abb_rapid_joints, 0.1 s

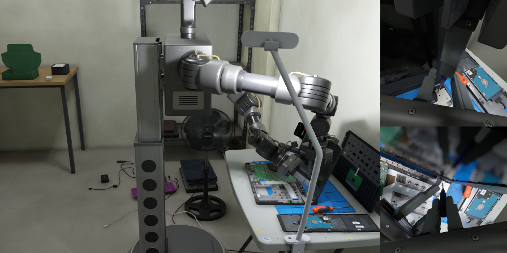R joints 87 29 -111 92 -70 -3 118, 524 -252 124, -3 -4 -100, 57 -82 2, 11. L joints 50 -11 -108 69 21 -48 68, 519 -244 94, 72 -54 -44, -60 -80 0, 27. Torso joints 742. Base. Camera -1 -1473 803, 4 93 -36, 100 -4 1
T_ROB_R: MoveAbsJ [87.3,29.3,-111.4,92.0,-70.3,-2.9,117.7], vmax, fine, tool0;
T_ROB_R: g_MoveTo 11.1;
T_ROB_L: MoveAbsJ [49.5,-11.0,-107.5,68.9,20.7,-47.9,67.6], vmax, fine, tool0;
T_ROB_L: g_MoveTo 27.2;
Set_torso [741.6];
Set_base [0.0,0.0,0.0];

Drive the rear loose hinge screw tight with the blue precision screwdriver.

T_ROB_R: MoveAbsJ [86.8,29.1,-111.6,91.3,-70.0,-3.1,117.6], vmax, fine, tool0;
T_ROB_R: g_MoveTo 0.3;
T_ROB_L: MoveAbsJ [49.2,-12.1,-106.7,65.9,19.4,-45.9,68.1], vmax, fine, tool0;
